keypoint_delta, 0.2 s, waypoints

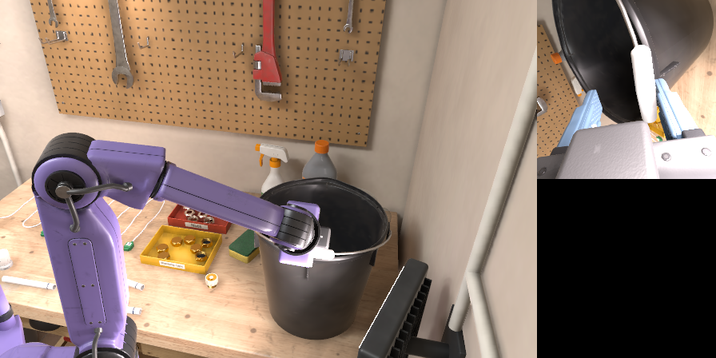R 68 497 615, 17 67 72, -16 74 -65, 64. Camera 796, 0 52 85, 100 0 0

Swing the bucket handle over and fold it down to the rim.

R503473510497503497499497503
